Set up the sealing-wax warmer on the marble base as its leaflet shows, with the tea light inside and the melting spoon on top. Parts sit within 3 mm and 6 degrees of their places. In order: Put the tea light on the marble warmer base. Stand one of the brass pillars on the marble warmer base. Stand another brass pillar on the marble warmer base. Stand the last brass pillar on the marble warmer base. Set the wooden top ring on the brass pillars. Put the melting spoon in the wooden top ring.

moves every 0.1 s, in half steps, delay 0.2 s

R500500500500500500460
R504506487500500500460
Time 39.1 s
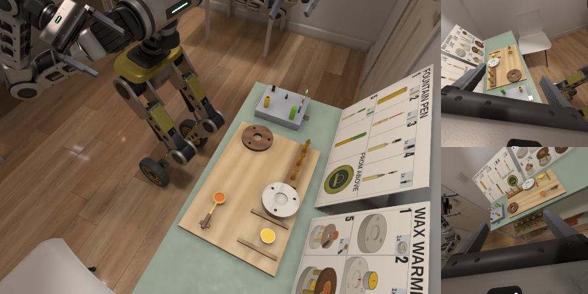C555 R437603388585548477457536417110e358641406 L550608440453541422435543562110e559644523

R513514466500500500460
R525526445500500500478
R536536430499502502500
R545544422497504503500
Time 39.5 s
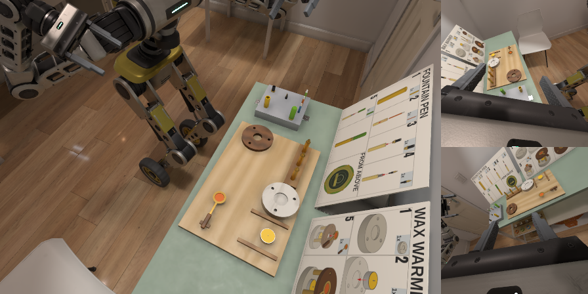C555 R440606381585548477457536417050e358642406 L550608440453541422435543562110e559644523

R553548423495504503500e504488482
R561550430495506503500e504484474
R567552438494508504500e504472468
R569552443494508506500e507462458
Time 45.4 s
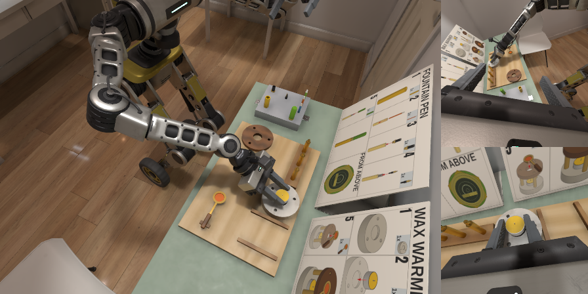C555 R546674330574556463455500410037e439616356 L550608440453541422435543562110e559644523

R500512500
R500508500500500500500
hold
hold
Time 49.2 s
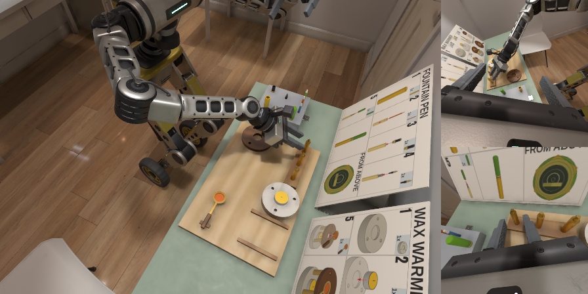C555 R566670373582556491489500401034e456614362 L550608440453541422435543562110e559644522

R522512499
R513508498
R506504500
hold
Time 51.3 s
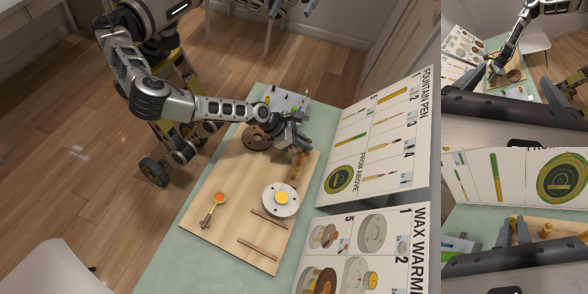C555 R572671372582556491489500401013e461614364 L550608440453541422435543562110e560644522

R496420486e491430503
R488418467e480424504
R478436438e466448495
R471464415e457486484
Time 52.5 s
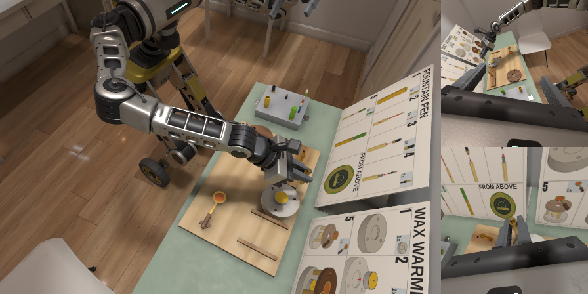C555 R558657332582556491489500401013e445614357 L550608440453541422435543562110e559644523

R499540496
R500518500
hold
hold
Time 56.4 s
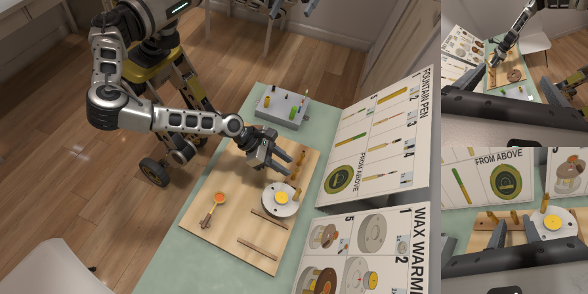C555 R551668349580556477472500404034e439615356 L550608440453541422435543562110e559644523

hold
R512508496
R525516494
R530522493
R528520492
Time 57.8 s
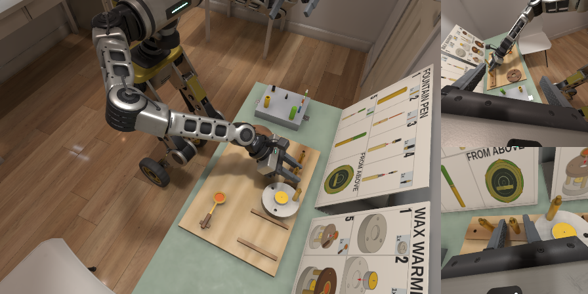C555 R559674347580556477472500404034e448618358 L550608440453541422435543562110e559644523

hold
R500488500
R500470500e500474500 Le500500500
R491458495e491466497
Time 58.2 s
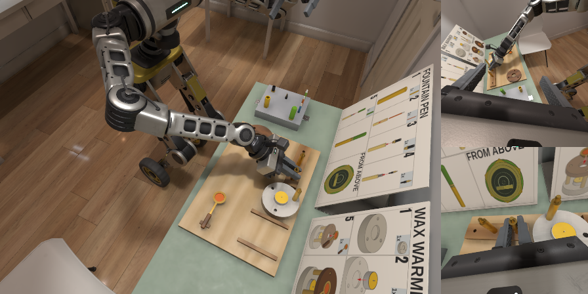C555 R559673347580556477472500404013e447618358 L550608440453541422435543562110e559644523

R475458486500504500500e471470492
R452466472500508500500e449480487
R432476457500510500500e431486486
R432494458500510500500e439500488
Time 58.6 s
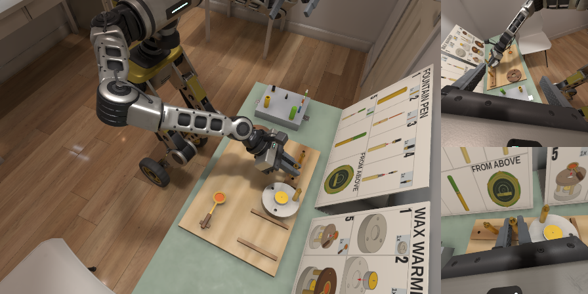C555 R554665344579556475469500405013e442612357 L550608440453541422435543562110e559644523

R452514472500508500500e460510493
R477518486
R492510493
R499502497
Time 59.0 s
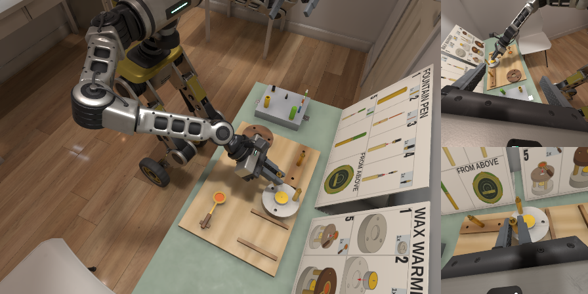C555 R543666338577556470464500407013e432613355 L550608440453541422435543562110e559644523

hold
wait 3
R499504502
R499510502
R498512499498500499500
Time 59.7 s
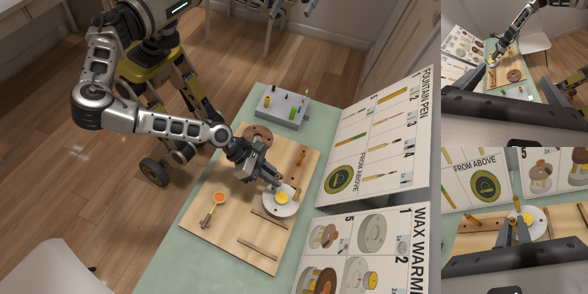C555 R543666337577556470464500407013e432613355 L550608440453541422435543562110e559644523

R498510499
R500510500
R500512500
R500512500
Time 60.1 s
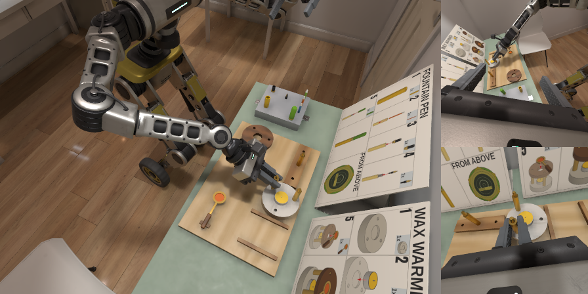C555 R542669337577556470464500407013e432615355 L550608440453541422435543562110e559644523

R500508500
hold
hold
R500500500500500500521
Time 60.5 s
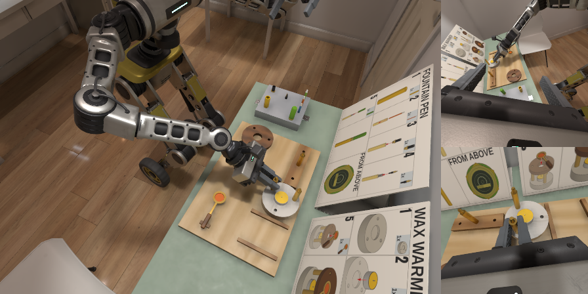C555 R543671337577556470464499407013e432616355 L550608440453541422435543562110e559644523

hold
hold
hold
R500498500
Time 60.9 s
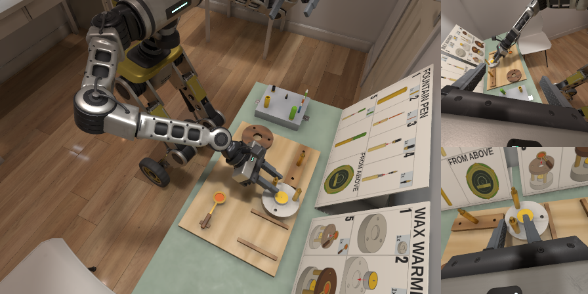C555 R543671337577556470464499407034e432616355 L550608440453541422435543562110e559644523

R500480500
R501456503
R506436513e499458502
R515436526500498500500
R532472551500494500500
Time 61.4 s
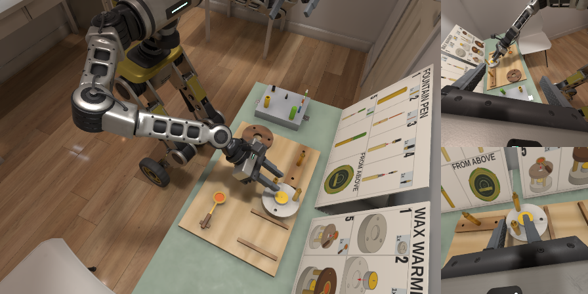C555 R543665338578556470464500407034e431611355 L550608440453541422435543562110e559644523

R544518571502492501500
R550542580502492501500e556524508
R546542576500492500500e558528511
R537532561e545524511
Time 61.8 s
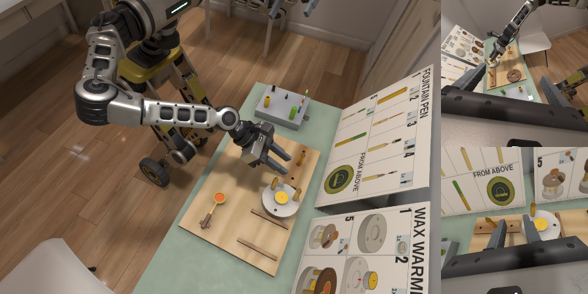C555 R550662350579556474468500405034e440612356 L550608440453541422435543562110e559644523

R526524542500496500500e531520508
R514512521e515510505
R504502508e504502501
Re498498499
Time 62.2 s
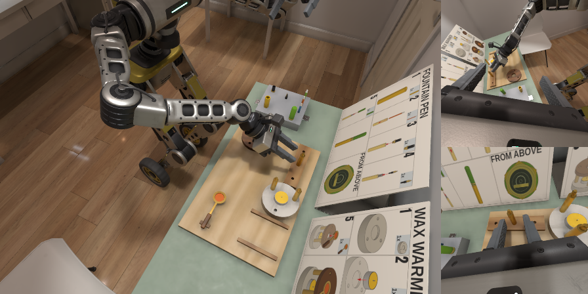C555 R558668361580556477472500404034e447616358 L551608440453541422435543562110e559644523

hold
R500502500
R511510497
R523516493
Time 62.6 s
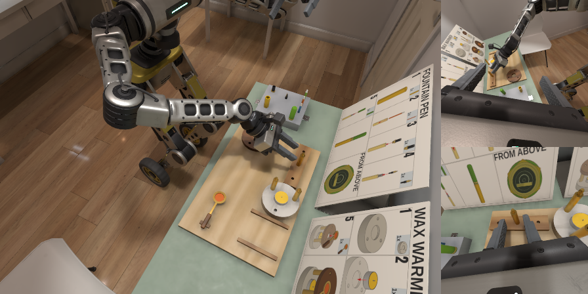C555 R558668362580556477472500404034e447616358 L550608440453541422435543562110e559644523

R528520492
R528520492
R523516493
R516512495
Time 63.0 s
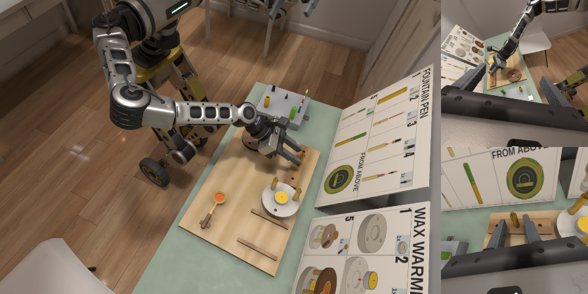C555 R562672360580556477472500404034e452619360 L550608440453541422435543562110e559644523

R509506497
hold
hold
hold
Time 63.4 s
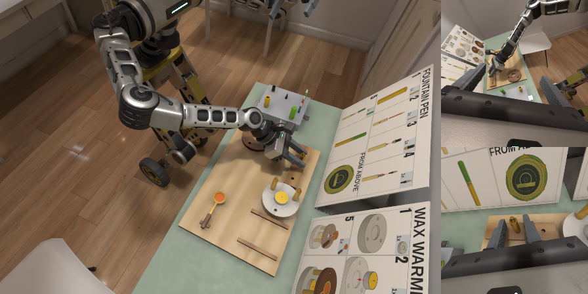C555 R566674359580556477472500404034e455620361 L550608440453541422435543562110e559644523

R498500499500500500466
hold
R500500500
hold
R500492500
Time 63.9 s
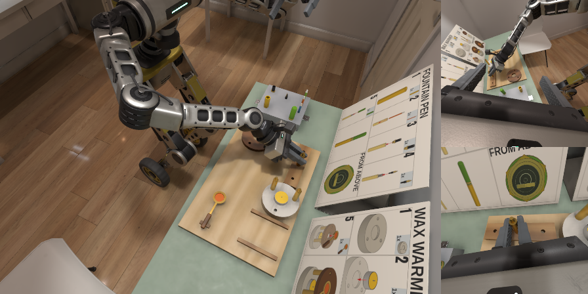C555 R565674359580556477472500404013e454620361 L550608440453541422435543562110e559644523

R500474500e501476498
R499456497e494462498
R496444494
R484452472500506500500
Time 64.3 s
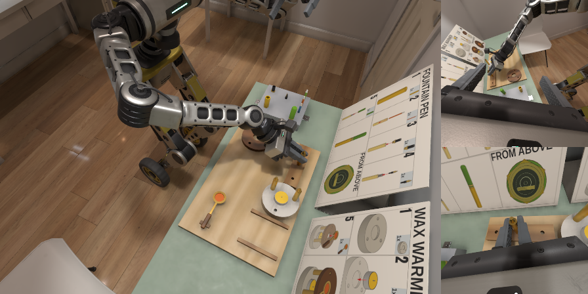C555 R565669359580556477472500404013e454615361 L550608440453541422435543562110e559644523

R467470441500512500500
R454486417500514500500e453488484
R447492411500516500500e456492486
R449492412500518500500e456498487
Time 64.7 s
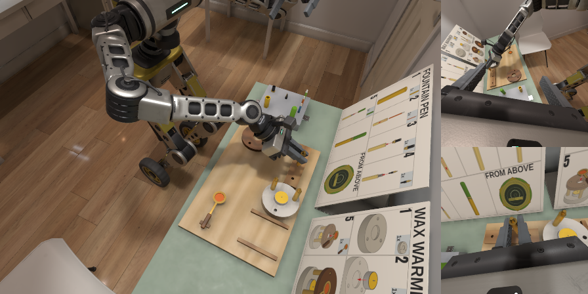C555 R559662348578556471465500406013e447611358 L550608440453541422435543562110e559644523

R449496412500518500500e457498490
R451500412500516500500e465498492
R454506417498516499500e470502494
R463516439498512499500
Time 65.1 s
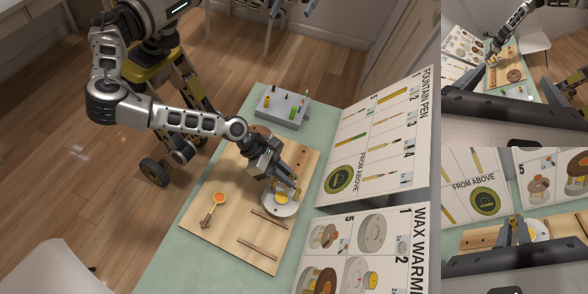C555 R548661329574556462454500411013e438610356 L550608440453541422435543562110e559644523

R480530466500508500500
R494530487
R499516497
hold
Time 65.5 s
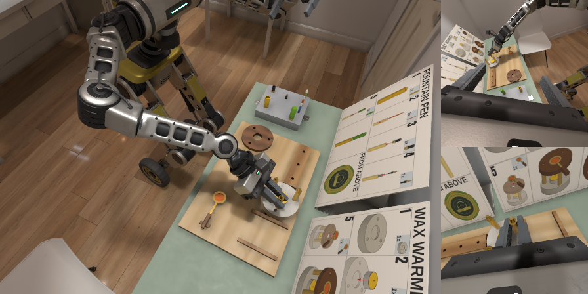C555 R542666320571556457448500414013e436613356 L550608440453541422435543562110e559644523

hold
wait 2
R499504502
R499508502
R500512500
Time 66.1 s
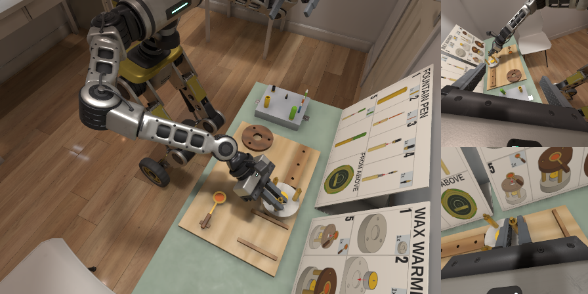C555 R542667320571556457448500414013e436614355 L550608440453541422435543562110e559644523

R500510500
R499510502
R500512500
R500512500
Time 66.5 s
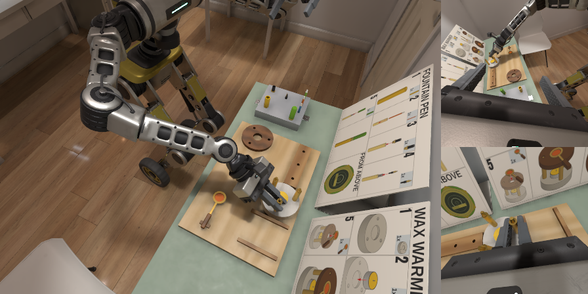C555 R542669321571556457448500414013e436615355 L550608440453541422435543562110e559644523

R500508500
hold
hold
R500502500502500501532
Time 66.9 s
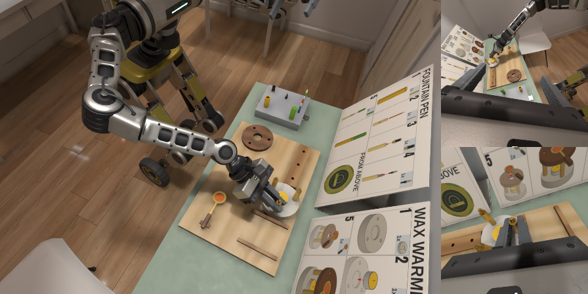C555 R542671321571556457448500414013e436616355 L550608440453541422435543562110e559644523

hold
R500500500500500500500
hold
R500496500
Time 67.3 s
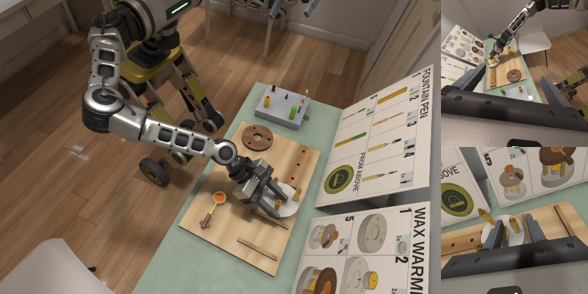C555 R542671321571556457448500414045e436616356 L550608440453541422435543562110e559644523

R500476500
R499452502e494468500
R498430514500496500500e487456500
R495428534500490500500e475458500
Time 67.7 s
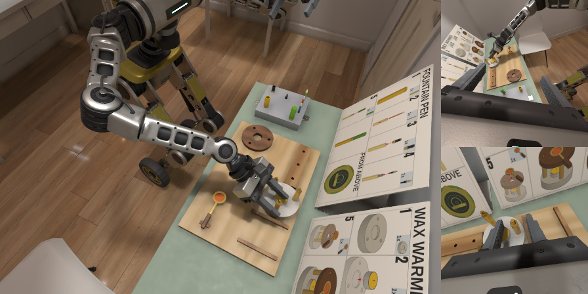C555 R542666321571556457448500414045e435613355 L550608440453541422435543563110e559644523

R490460568499482502500e471476499
R489492597501474503500e469490498
R485512609501470503500e469498498
R484516611501470503500
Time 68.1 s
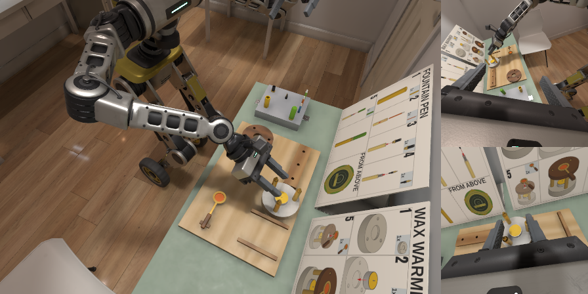C555 R540657334575557467459500409045e429607355 L550608440453541422435543562110e559644523

R484518613501470503500
R484516613501470503500
R484516613499470502500
R484516613499470502500e502498501
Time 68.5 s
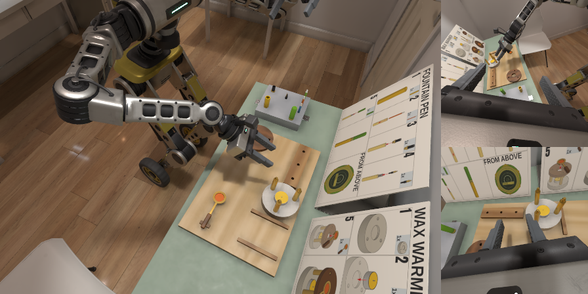C555 R537660359580558484481500402045e425608355 L550608440453541422435543562110e559644523

R485516609501470503500e508494501
R486516599501472503500
R488526570501480503500
R493530540501490503500
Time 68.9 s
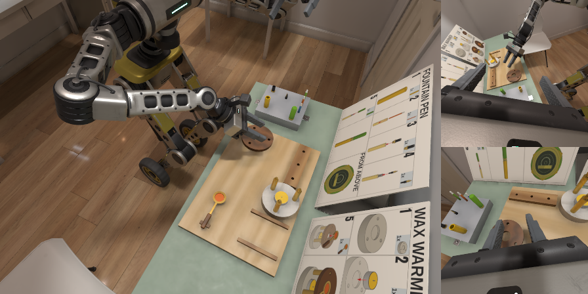C555 R534663382580559501502500400045e426609355 L550608440453541422435543562110e559644523

R499520516
R501506504500498500500
R500500500
hold
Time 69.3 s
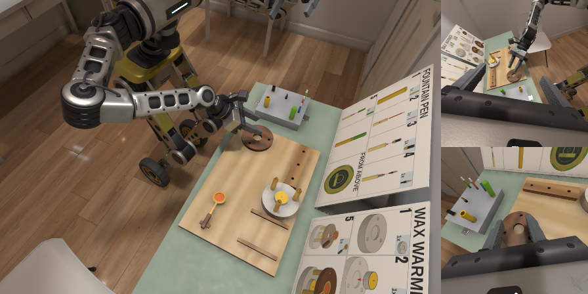C555 R533667387580560506507500400045e427612355 L550608440453541422435543562110e559644523

R500502500500500500540
R503512499500500500540
R504524499500500500540
R504528499500500500529
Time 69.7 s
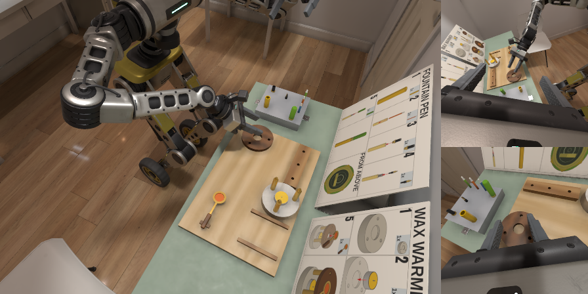C555 R533668387580560506507500400081e428612355 L550608440453541422435543562110e559644523

R504528499
R504526501
R506528502
R506528500
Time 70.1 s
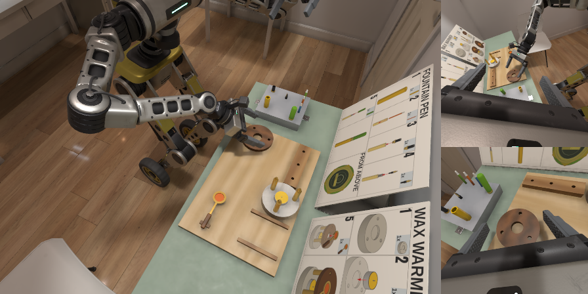C555 R534674387580560506507500400110e429617355 L550608440453541422435543562110e559644523

R504526499
R503524499
R502522501
R500514500
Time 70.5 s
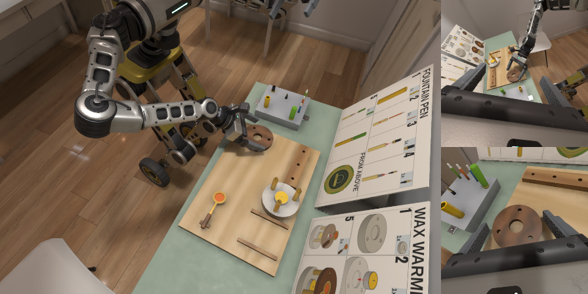C555 R535680387580560506507500400110e431621355 L550608440453541422435543562110e559644523

R500504500
hold
hold
R500500500500500500460
R500500500500500500460
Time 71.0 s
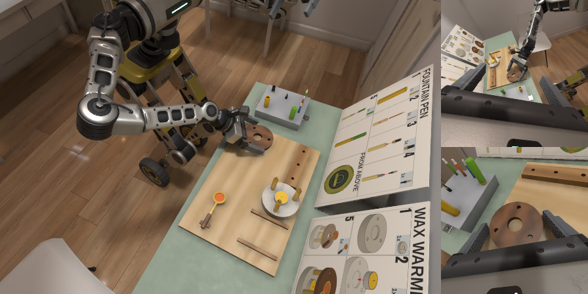C555 R535682387580560506507500400110e431622355 L550608440453541422435543562110e559644523

R500500500500500500460
R500500500500500500490
R500494500500500500490
R500476500500500500490
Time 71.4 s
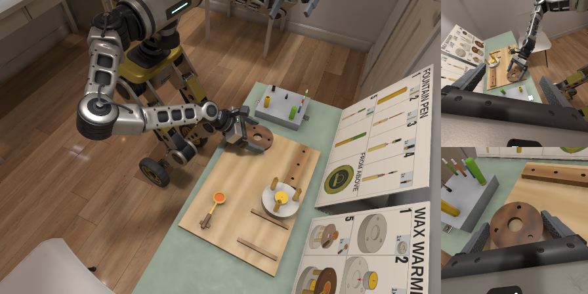C555 R535682387580560506507500400103e431622355 L550608440453541422435543562110e559644523

R500452500
R501424496e492444499 Le500498500
R502414486500498500500e487426500
R506430464500494500500e488428504
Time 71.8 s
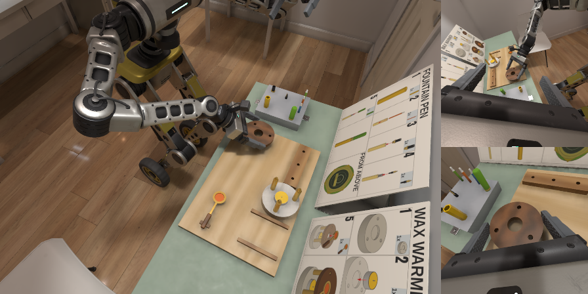C555 R536672387580560506507500400103e430616355 L550608440453541422435543562110e559644523

R513454443499490502500e493430508
R514468437502490501500e501438511
R513478441500492500500e502464507
R512486445498494499500e496504499
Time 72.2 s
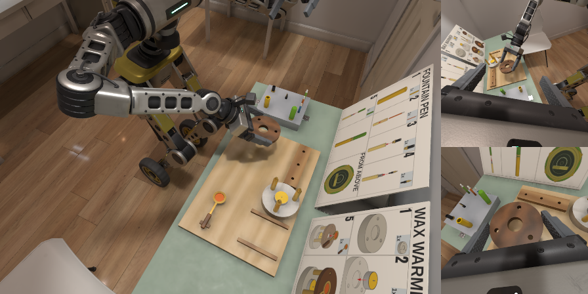C555 R537661376579560511513500401103e429601356 L550608440453541422435543562110e559644523

R511492447500492500500e488536492
R513490435500490500500e489558490
R515486416500486500500e503560492
R517484403500484500500e522550497
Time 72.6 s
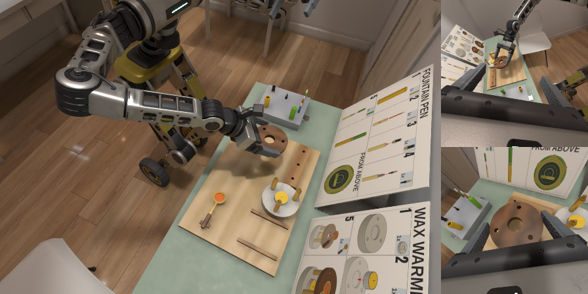C555 R540658364578561515519500402103e427607355 L550608440453541422435543562110e559644523

R521482397499484497500e542534501
R521484404499484497500
R518488415499486497500
R514496427498490499500
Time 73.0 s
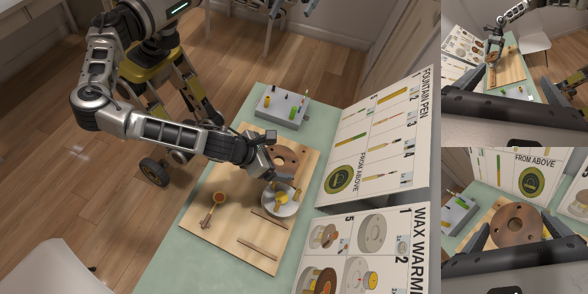C555 R544654343576560525531500405103e435615355 L550608440453541422435543562110e559644523

R509514448498494499500
R505534472
R502528486500500500500
hold
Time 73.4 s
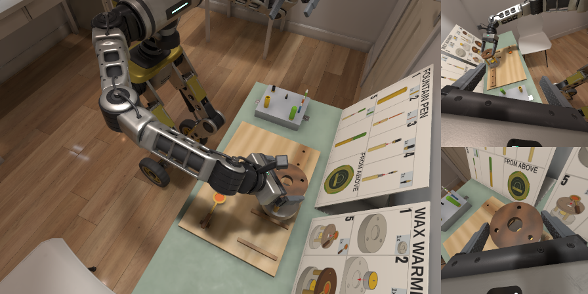C555 R546657332575560529537500407103e447619358 L550608440453541422435543562110e559644523

R500500500
hold
hold
R500504500
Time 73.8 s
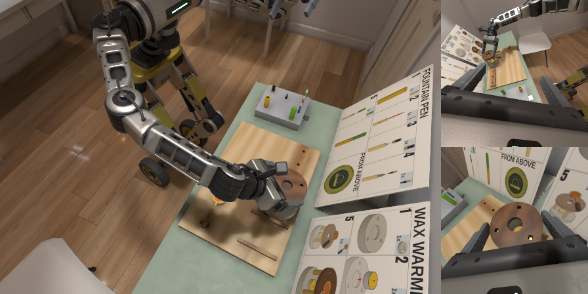C555 R546659331575560529537500407103e448620358 L550608440453541422435543562110e559644523

R500510500500498500500
R500512500
R500510500
R501510498
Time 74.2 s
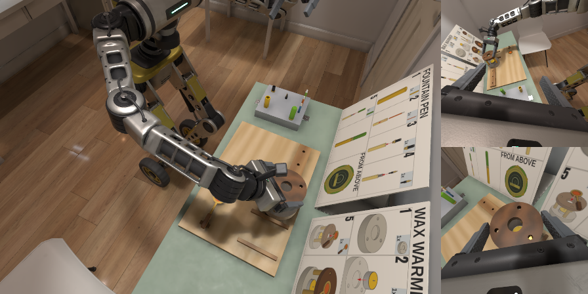C555 R546660331574560530538500407103e449621359 L550608440453541422435543562110e559644523

R501512498
R500512500
R500508500
hold
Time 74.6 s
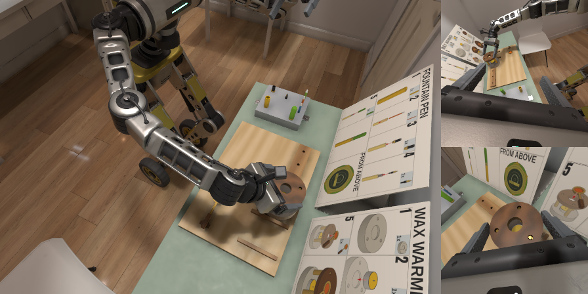C555 R546663331574560530537500407103e449622359 L550608440453541422435543562110e559644523

hold
R500502500500500500510
hold
hold
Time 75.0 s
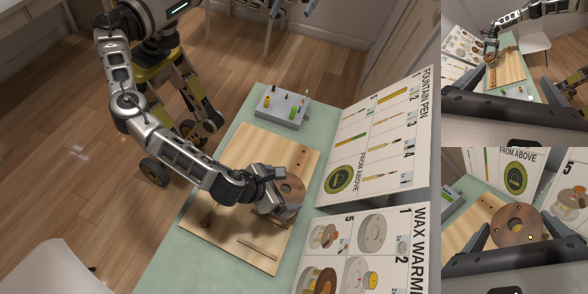C555 R546663331574560530537500407110e449622359 L550608440453541422435543562110e559644523

hold
R500492500
R500472500
R492460499499498504500
R468472494493488508500
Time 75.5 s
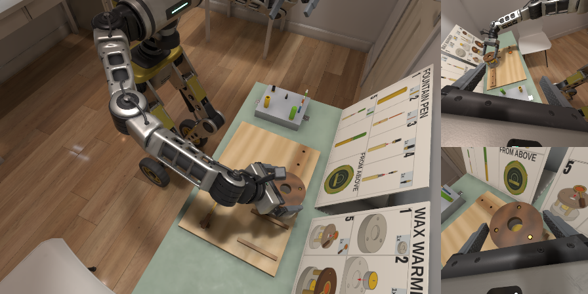C555 R546662331574560530537500407110e449621359 L550608440453541422435543562110e559644523

R444494486487478513500
R430514481486474516500
R425528484486472516500
R423532483484470518500
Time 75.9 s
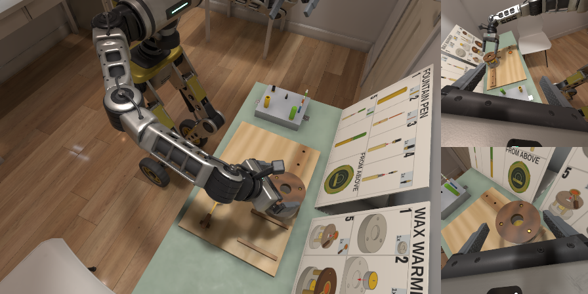C555 R538658329567567533547497412110e447618358 L550608440453541422435543562110e559644523

R422532481484470518500
R422532481485470518500
R423532479485470518500
R423532479484470518500
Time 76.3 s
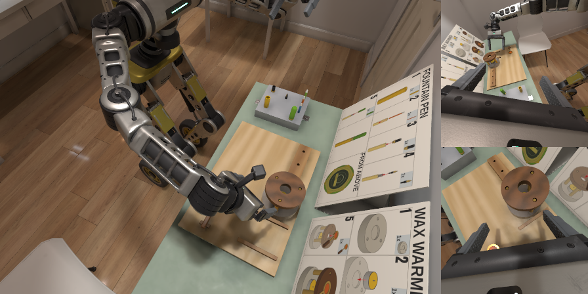C555 R521664325549578538566495425110e446618358 L550608440453541422435543562110e559644523

R423530479484472518500
R423530479485472518500
R430528481486474516500
R446522486489480513500
